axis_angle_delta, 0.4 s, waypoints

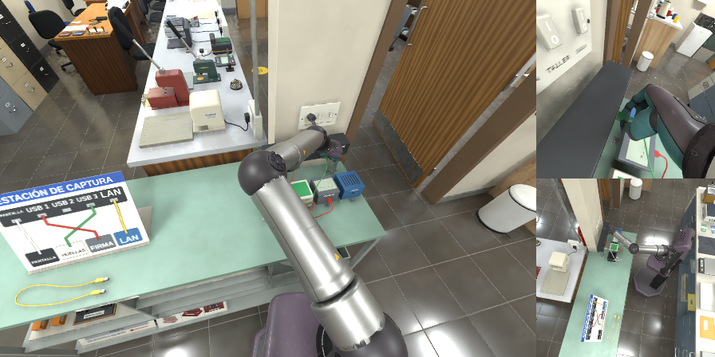R 719 29 1031, 32 13 -94, 37 -93 0, 1, tips 11 37 122, 15 62 126, 7 45 63, -10 43 56, -22 42 51. Base. Camera 15 165 1684, 63 10 -77, 16 -99 0

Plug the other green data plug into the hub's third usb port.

position: -0.3 0.4 -0.2; rotation: 0.36 -0.42 0.83 0.9; gripper: 0.5; thumb: 0.0 -0.3 0.0; index: 0.0 0.3 0.0; middle: 0.0 0.0 0.0; ring: 0.0 0.0 0.0; little: 0.1 -0.1 0.1
base: 0.0 0.0 0.1
